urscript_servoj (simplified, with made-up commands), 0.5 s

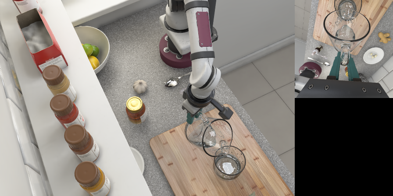R joints -69 26 92 -26 78 120, 154 371 200, 3 -9 -100, 95 32 0, 17. Camera 385 718 1050, -14 -48 -87, -90 42 -9
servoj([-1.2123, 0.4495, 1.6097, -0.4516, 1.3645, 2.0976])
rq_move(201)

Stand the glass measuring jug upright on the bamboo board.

servoj([-0.9956, 0.3052, 2.0178, 0.1298, 0.7887, 1.7843])
rq_move(254)
